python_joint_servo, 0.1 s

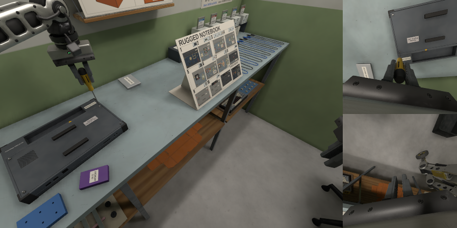R joints 79 102 -81 130 -89 87 -44, 270 -399 977, 0 0 -100, -95 31 0, 13. L joints 92 37 -85 61 -92 97 -132, 568 290 1023, 0 0 -100, -42 91 0, 24. Torso joints 433. Base. Camera 120 -2 1307, 69 -2 -72, -3 -100 0
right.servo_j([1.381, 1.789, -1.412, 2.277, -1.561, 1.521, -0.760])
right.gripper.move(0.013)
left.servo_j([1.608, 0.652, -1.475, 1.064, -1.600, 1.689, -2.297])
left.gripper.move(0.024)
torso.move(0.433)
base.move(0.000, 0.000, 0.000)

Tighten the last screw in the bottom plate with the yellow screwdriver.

left.servo_j([1.604, 0.647, -1.468, 1.059, -1.606, 1.691, -1.827])
left.gripper.move(0.000)
